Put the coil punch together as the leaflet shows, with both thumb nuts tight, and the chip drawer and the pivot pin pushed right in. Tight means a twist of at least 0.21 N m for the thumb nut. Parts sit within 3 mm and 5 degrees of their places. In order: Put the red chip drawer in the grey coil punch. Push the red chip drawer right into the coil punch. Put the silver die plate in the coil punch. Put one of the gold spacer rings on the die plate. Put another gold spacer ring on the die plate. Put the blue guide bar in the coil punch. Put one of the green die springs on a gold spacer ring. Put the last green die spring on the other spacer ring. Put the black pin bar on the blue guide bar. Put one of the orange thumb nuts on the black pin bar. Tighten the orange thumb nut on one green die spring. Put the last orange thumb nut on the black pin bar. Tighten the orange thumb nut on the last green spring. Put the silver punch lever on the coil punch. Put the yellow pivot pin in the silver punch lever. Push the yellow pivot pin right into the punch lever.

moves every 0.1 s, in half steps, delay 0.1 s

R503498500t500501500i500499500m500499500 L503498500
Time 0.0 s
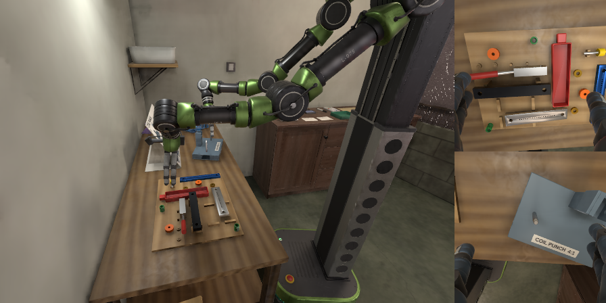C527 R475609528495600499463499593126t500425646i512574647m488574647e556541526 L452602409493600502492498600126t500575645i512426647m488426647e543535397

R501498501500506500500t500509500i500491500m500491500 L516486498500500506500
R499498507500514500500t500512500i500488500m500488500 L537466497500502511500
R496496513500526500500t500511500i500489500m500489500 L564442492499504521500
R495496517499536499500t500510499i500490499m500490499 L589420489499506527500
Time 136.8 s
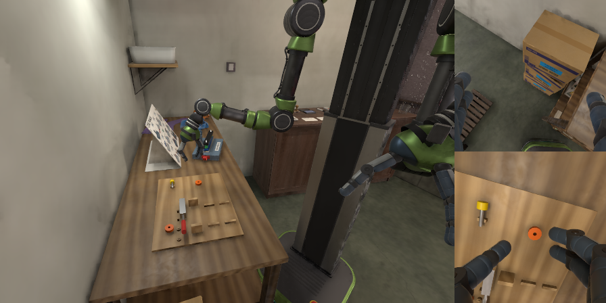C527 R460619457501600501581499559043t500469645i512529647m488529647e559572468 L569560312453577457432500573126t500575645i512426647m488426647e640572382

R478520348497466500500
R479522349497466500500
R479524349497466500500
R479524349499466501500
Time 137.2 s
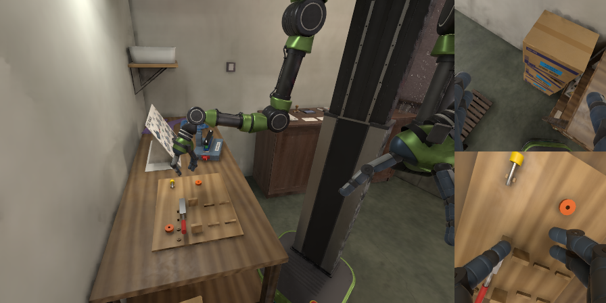C527 R456623433501600501569498572043t500469645i512529647m488529647e552571465 L569560312453577457432500573126t500575645i512426647m488426647e640572382

R478524348499466501500
R479526349499466501500
R478528350496466501500
R479530352496466501500
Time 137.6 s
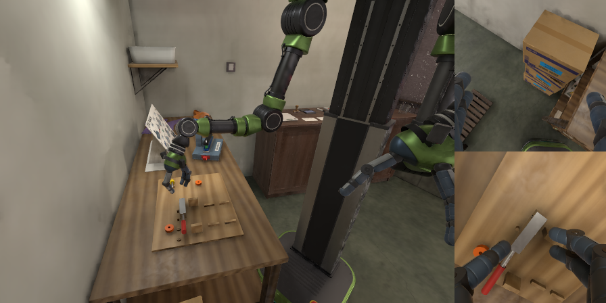C527 R452627410500600501554499584043t500469645i512529647m488529647e541568457 L569560312453577457432500573126t500575645i512426647m488426647e640572382

R479530357497468500500
R482528374499472501500
R487522398499478501500
R493514435499484501500
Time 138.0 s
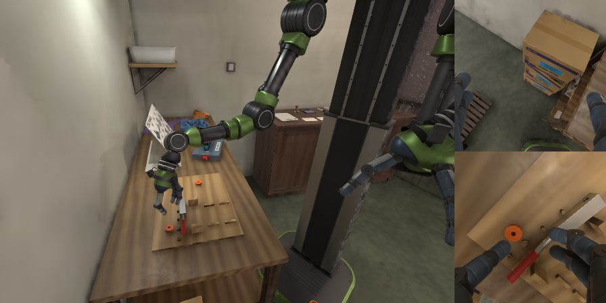C527 R449632389500600501540499591043t500469645i512529647m488529647e530561447 L569560312453577457432500573126t500575645i512426647m488426647e640572382

R497506466
hold
hold
hold
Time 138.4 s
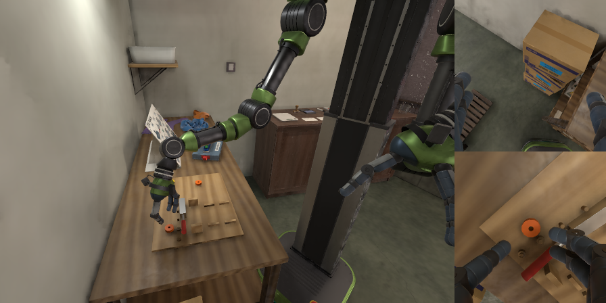C527 R448633385500600501537499593043t500469645i512529647m488529647e528560444 L569560312453577457432500573126t500575645i512426647m488426647e640572382

hold
R503526500
R504552501
R506568500497502500500
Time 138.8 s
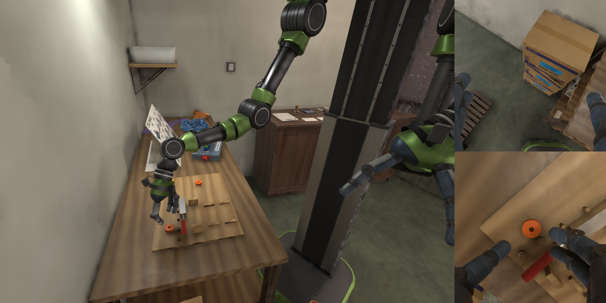C527 R448636384500600500537500593043t500469645i512529647m488529647e527559444 L569560312453577457432500573126t500575645i512426647m488426647e640572382

R504568501
R504560501
R503550503
R503534503
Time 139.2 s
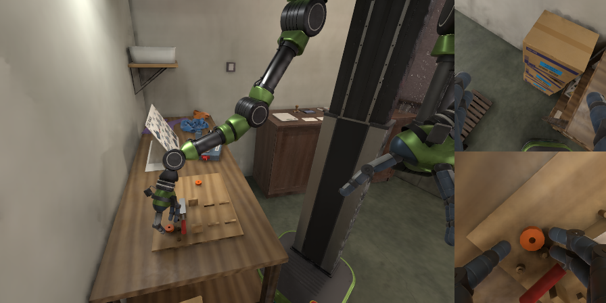C527 R449646384500600499538500593043t500469645i512529647m488529647e524557442 L569560312453577457432500573126t500575645i512426647m488426647e640572382

hold
hold
hold
hold
